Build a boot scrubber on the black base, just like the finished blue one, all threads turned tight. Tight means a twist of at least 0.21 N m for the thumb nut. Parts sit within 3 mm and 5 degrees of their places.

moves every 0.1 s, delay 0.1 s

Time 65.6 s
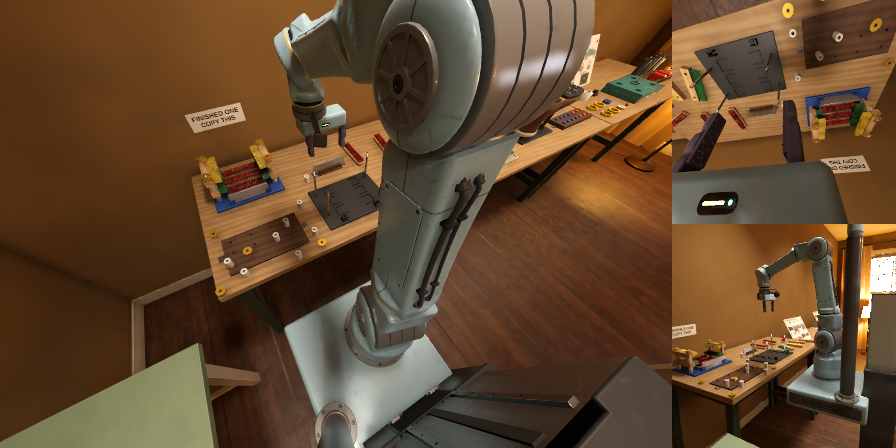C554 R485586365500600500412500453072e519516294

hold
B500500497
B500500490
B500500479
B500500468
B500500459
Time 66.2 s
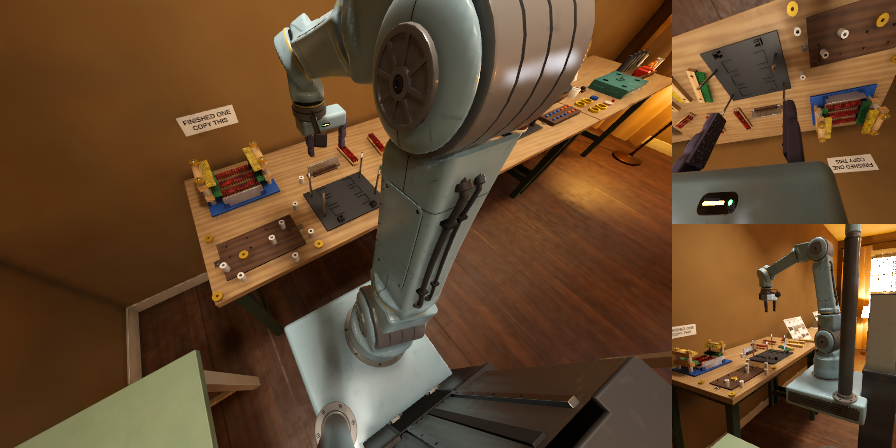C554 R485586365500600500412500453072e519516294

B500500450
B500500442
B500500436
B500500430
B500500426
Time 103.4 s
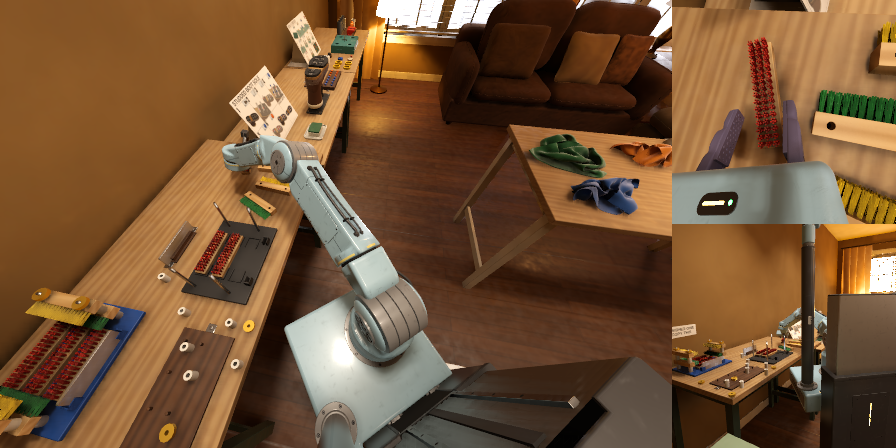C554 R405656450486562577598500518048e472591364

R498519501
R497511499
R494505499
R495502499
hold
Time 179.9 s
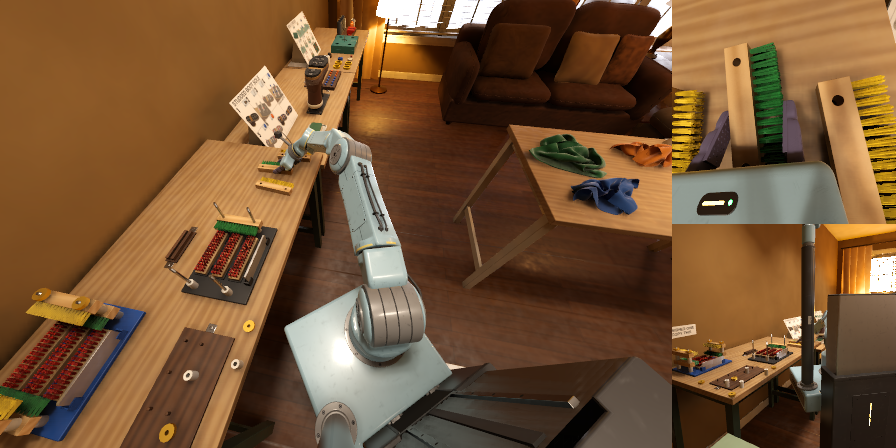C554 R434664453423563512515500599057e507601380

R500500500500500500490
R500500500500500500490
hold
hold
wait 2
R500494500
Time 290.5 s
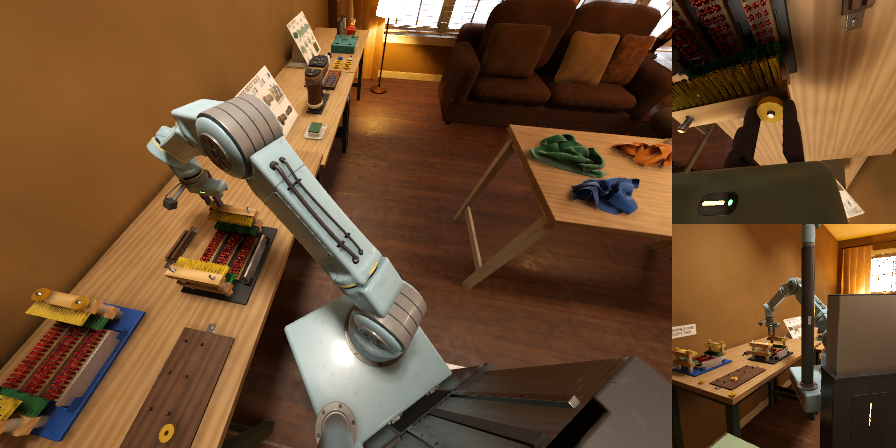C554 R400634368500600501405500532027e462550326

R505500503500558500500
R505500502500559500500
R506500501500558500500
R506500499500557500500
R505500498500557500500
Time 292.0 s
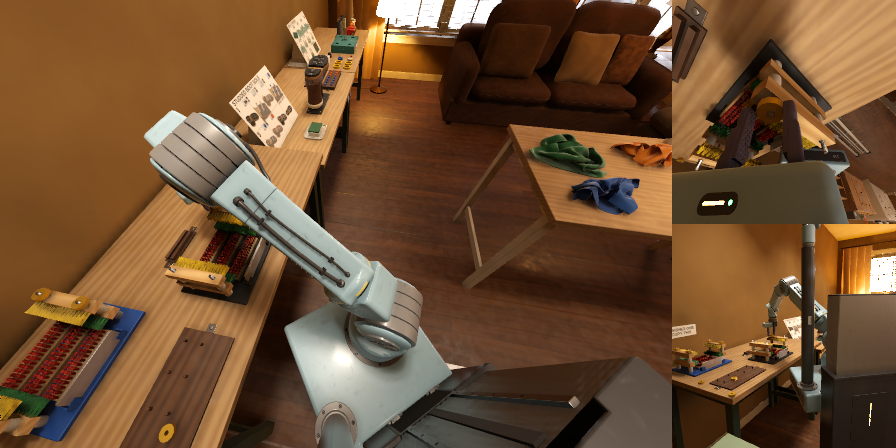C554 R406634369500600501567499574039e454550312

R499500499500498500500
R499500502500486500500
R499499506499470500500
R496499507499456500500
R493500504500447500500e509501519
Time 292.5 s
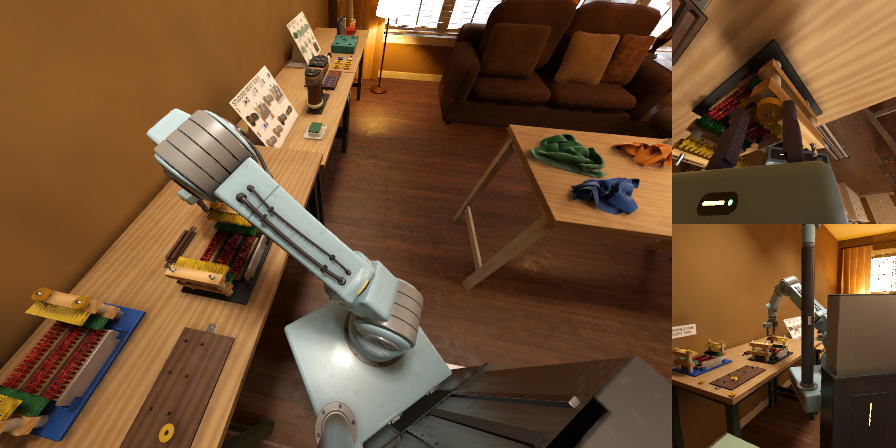C554 R405633370500600500549500587041e455550315

R491501501500443500500
R491500500500441500500
R491500497500442500500
R492500494500442500500
R493500493500442500500
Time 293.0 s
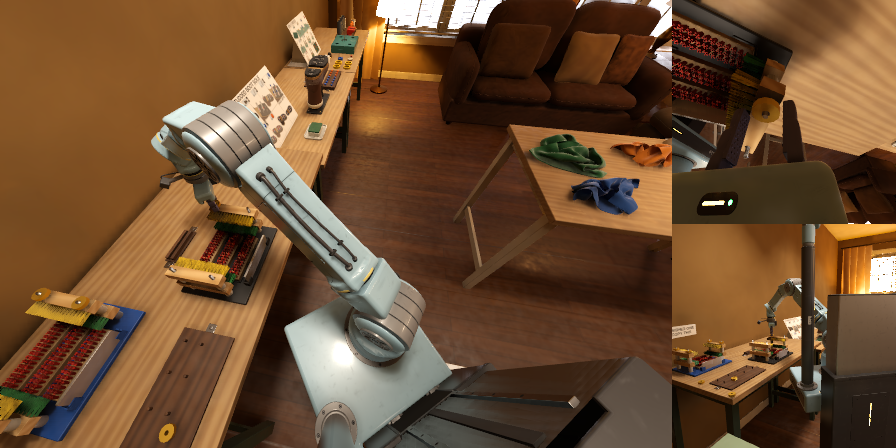C554 R401633370500600501447500585041e459551323

R494500492500442500500
R497500491500442500500
R499500490500442500500
R501500490500442500500
R503500491500442500500
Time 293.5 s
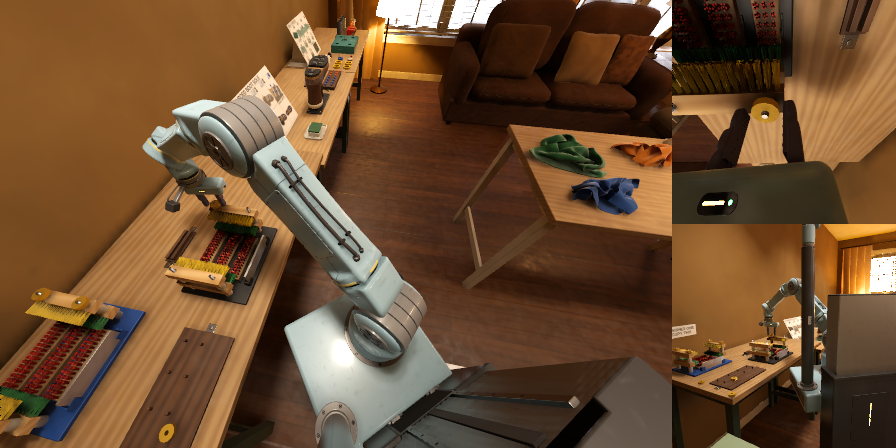C554 R398634366500600501401500489041e463551328

R506500492500443500500
R507500493500444500500e514497512
R508500495500445500500e515498513
R509500497500444500500
R509499498500446500500
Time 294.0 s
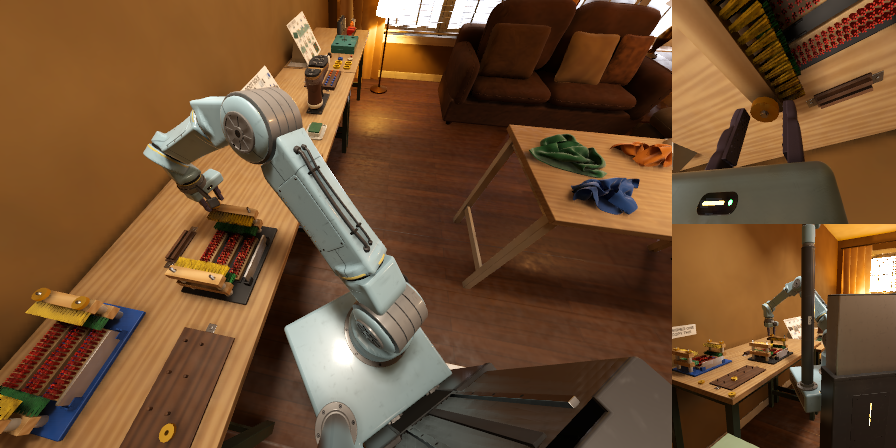C554 R401634362500600501464501407041e470549334

R509499501500447500500
R509500503500448500500
R508501504500449500500
R507501505500450500500
R505500506500450500500
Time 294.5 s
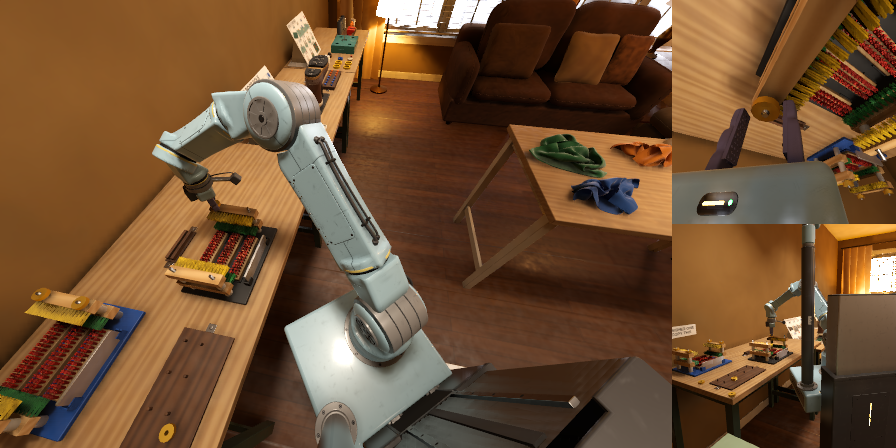C554 R406634362500600501561501420041e477549340

R504500507500449500500
R502500507500454500500
R501500507499460500500
R498500504499474500500
R495501502500491500460
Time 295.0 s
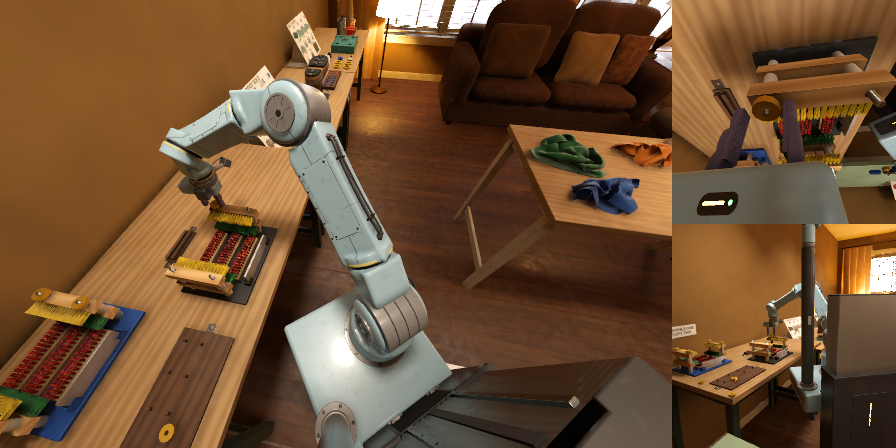C554 R408634366500600501600500497041e481552346

hold
R498500500
hold
hold
hold
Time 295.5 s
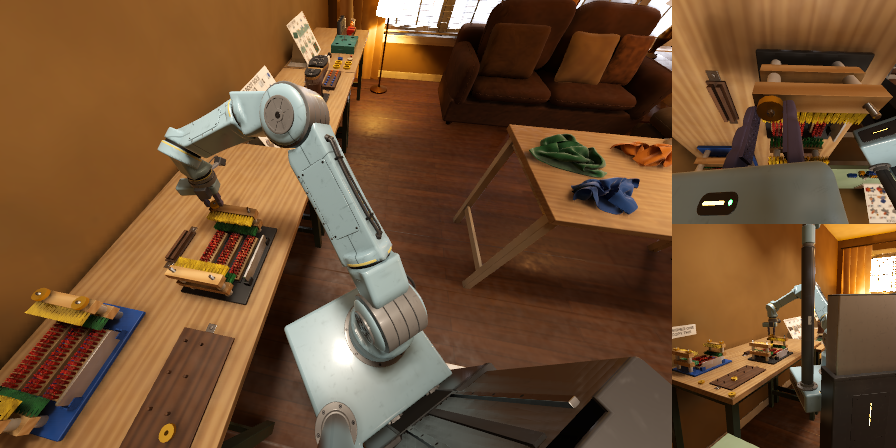C554 R407634366501600501600499506027e480553347

R499500500500501500500
R499500499500513500500e500500500
R499500497500529500500
R498500496500541500500
R497500495500548500500
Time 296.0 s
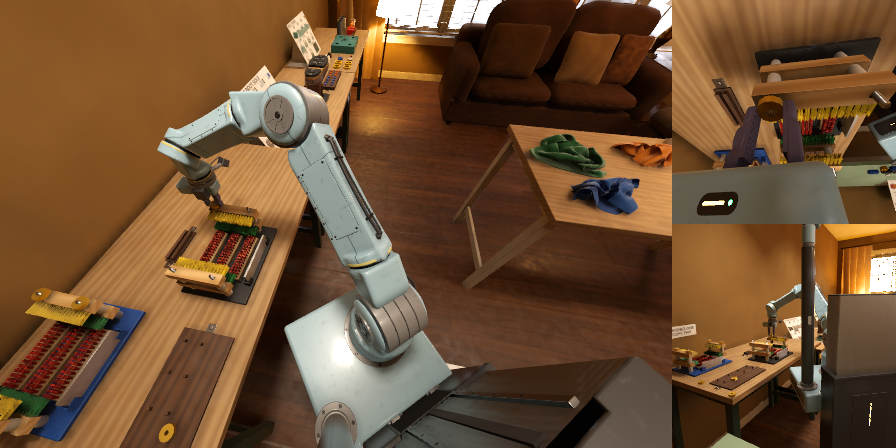C554 R407634366501600501600499492027e479553346

R496500495500551500500
R495500496500552500500
R495500497500551500500
R494500498500551500500e491498490
R494500499500553500500e490499490
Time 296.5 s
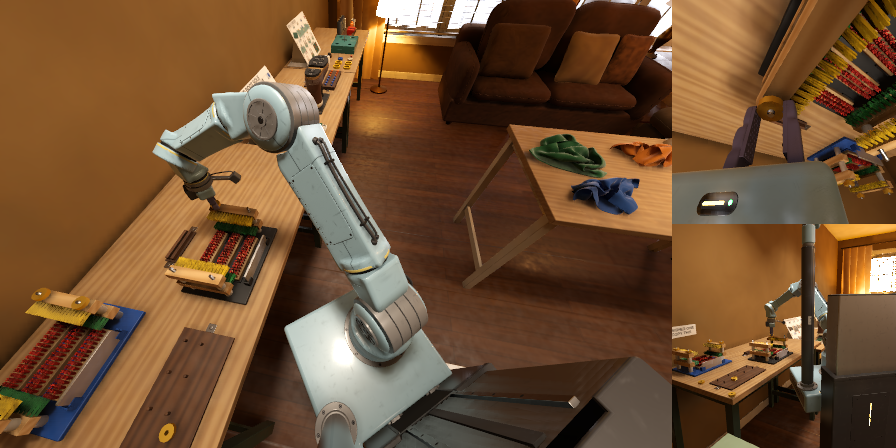C554 R405634363500600500545500411027e475550339

R494500500500554500500e489499489
R494500501500555499500e488499489
R495500502500556499500
R495500503500556500500
R496500504500556500500
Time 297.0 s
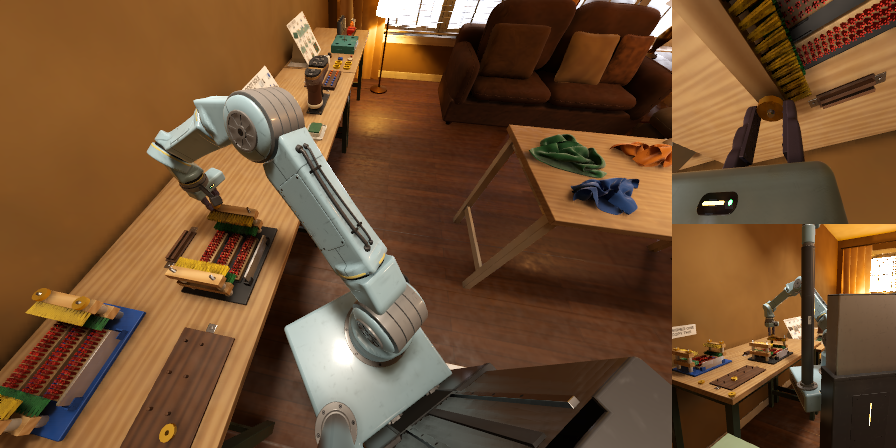C554 R402634364500600501446501416027e469549334

R497500505500555500500
R498500505500556500500
R500500505500555500500
R501500505500556500500
R502500505500557500500
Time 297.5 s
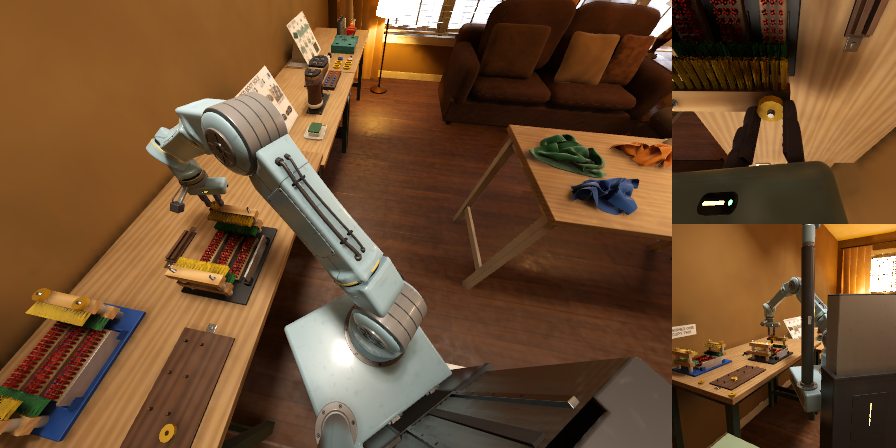C554 R400634367500600501400500506027e463550327

R503500504499557500500
R504500503499558500500e494500491
R505500502500559500500e495500490
R506500501500559500500
R506500499500558500500
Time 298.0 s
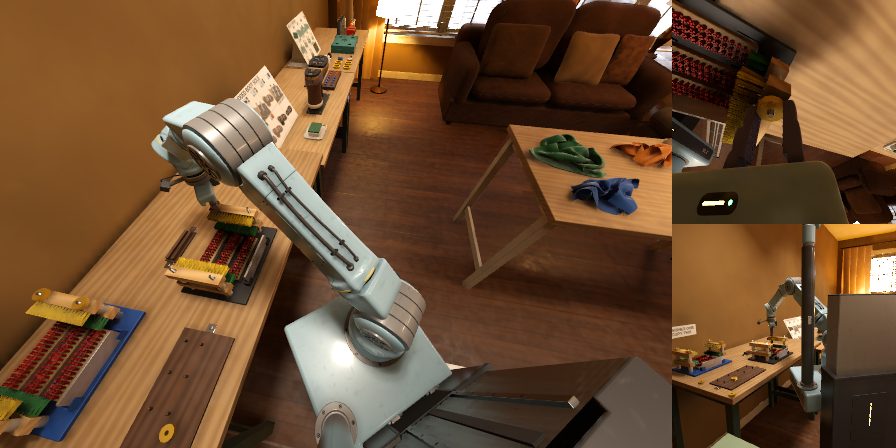C554 R402634369500600501452499588027e459550322

R505500498500558500500
R504500497500552500500
R503500497500544500500
R502500498500529500500
R500500499500512500500
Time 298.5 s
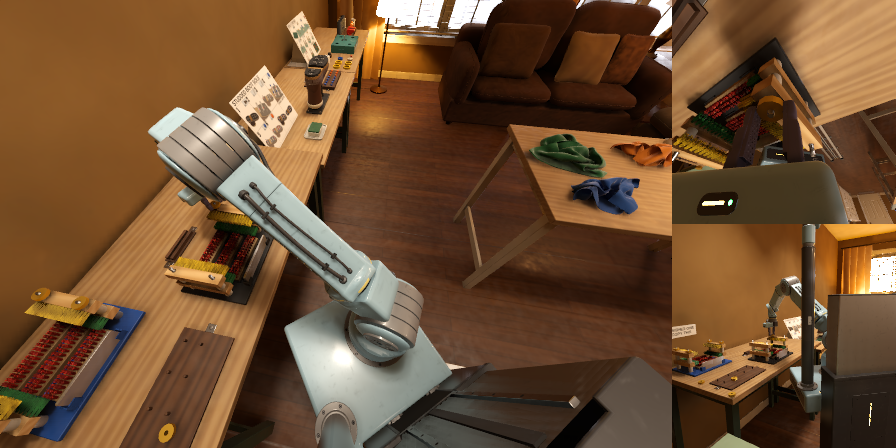C554 R405634369500600500558499581027e455550314

hold
hold
R500500500500500500500
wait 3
R500500500500499500514
hold
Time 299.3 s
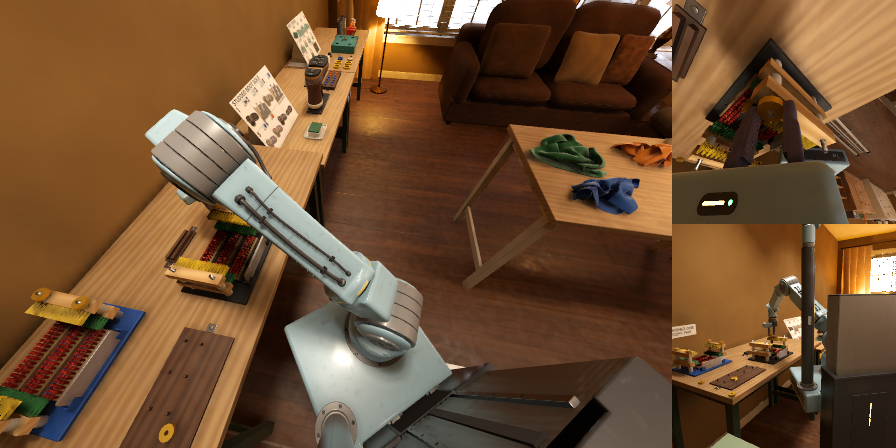C554 R406634369500600500567499574027e455549312

R500500500500500500500
hold
R499500500500498500500
R499500503500485500500
R498499506500470500500
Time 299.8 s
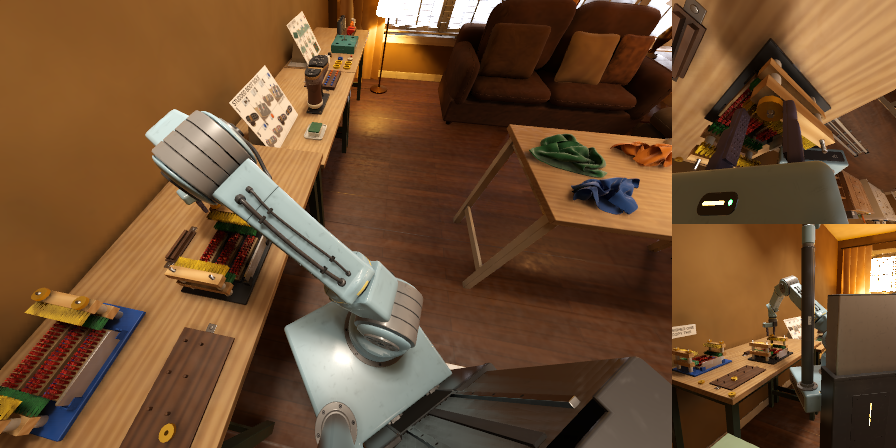C554 R406634369500600501566499575041e455550313

R496499507500456500500
R492499504500447500500
R490500501500443500500
R490500499499442500500
R491500496499441500500
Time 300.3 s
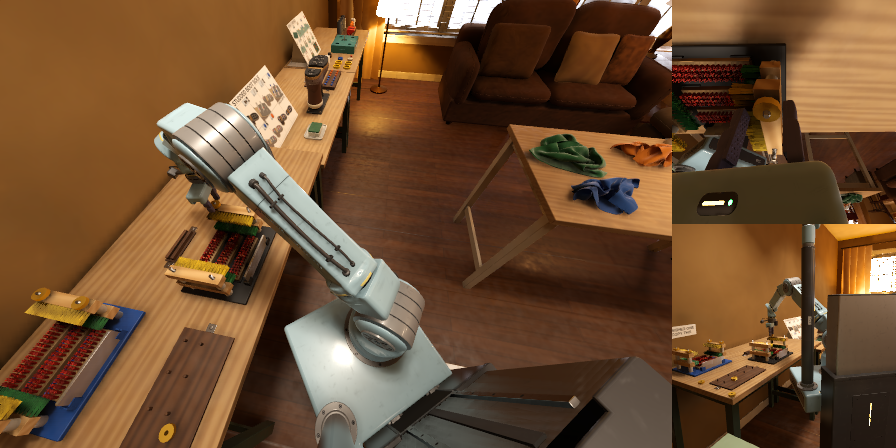C554 R403633371500600501487499599041e458550320

R492500495500441500500
R494500493500442500500
R495500492500443500500
R497500490500442500500
R499500490500443500500
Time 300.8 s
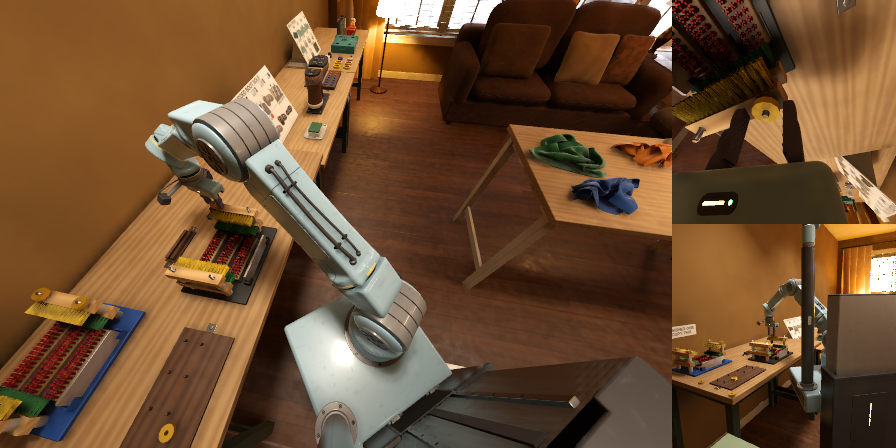C554 R399633368500600500405500531041e461551326

R502500491500442500500
R504500491500443500500e513497511
R505500492500443500500
R507500494500444500500
R508500495500445500500
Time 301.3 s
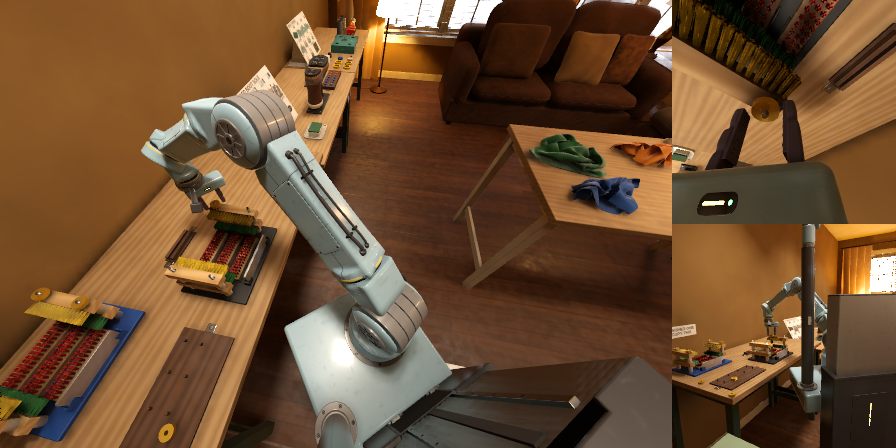C554 R400633363500600501430501429041e467549331

R509500496500445500500
R509500499500445500500
R509499501500446500500
R509500503500448500500
R508500504500449500500
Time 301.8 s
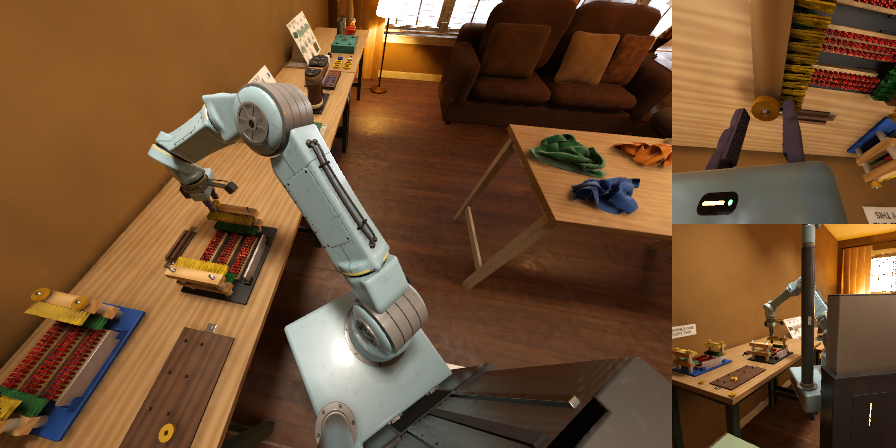C554 R405633362501600501527501404041e474548337

R506500505499450500500
R505500506499449500500
R504501508500450500500e510508516
R503500507500454500500
R501500507500462500500
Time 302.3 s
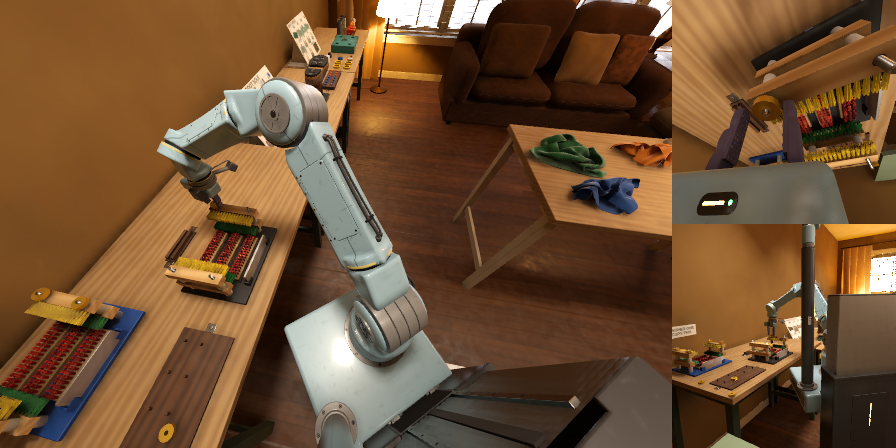C554 R408634365501600501595500469041e480551345

R497501504500476500500
R495501501500491500460
R496500499
R498500500
R499500500
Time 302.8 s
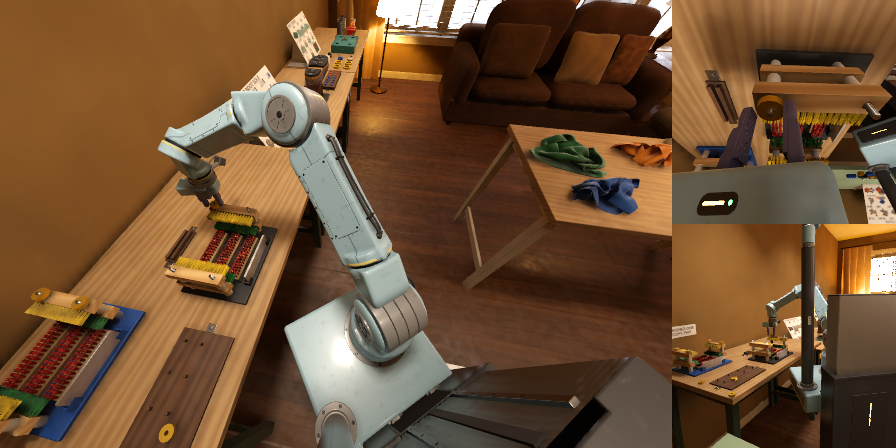C554 R407634366501600501600499506027e480554347

hold
hold
R499500500500502500500
R499500499500514500500
R499500497500529500500
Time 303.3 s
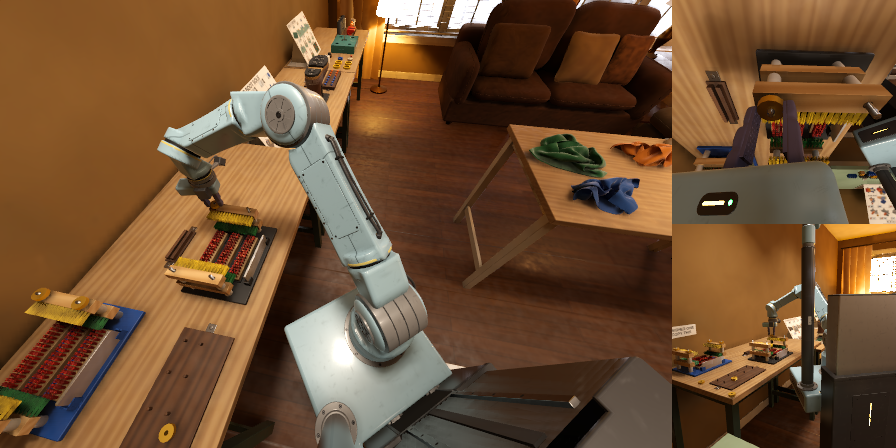C554 R407634366501600501600499505027e480554347

R498500496500541501500
R497500495500548500500
R496500496500551500500
R495500496500550500500
R495500497500551500500e492497490
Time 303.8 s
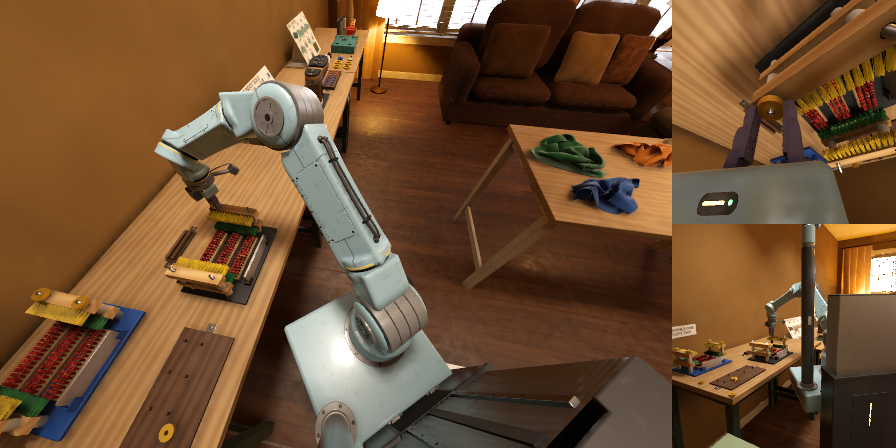C554 R406634364500600500575500434027e477551342

R494500498500552500500e492498491
R494500499500553500500
R494500500500555500500
R494500501500555500500
R495500502500555500500
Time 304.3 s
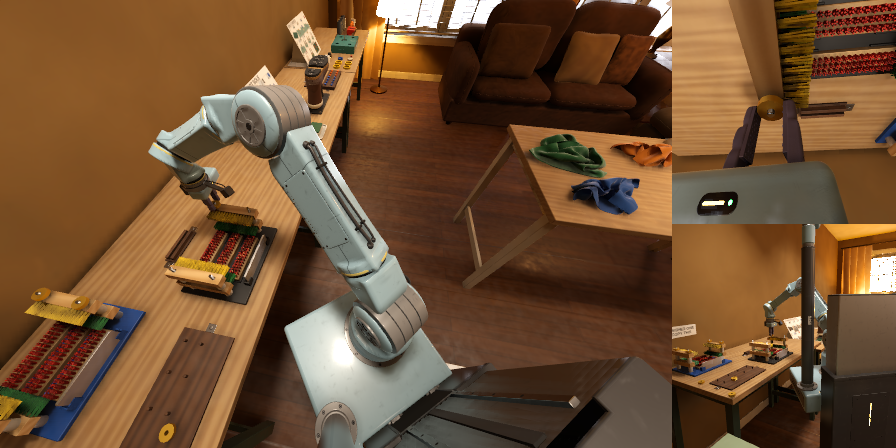C554 R403634363500600500484500401027e472549336

R495500503500556500500
R496500504500555499500
R497500505500554499500
R499500504500543500500
R499500502500530500500
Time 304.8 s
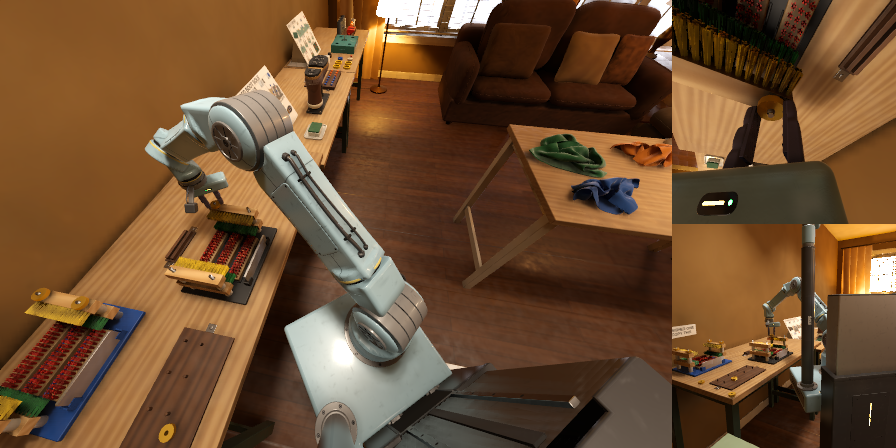C554 R400634365500600501406500465027e465549329

R500500501500523500500
R500500501500521500500
R500500501500520500500e499501500
R500500501500520500500
R500500501500520500500
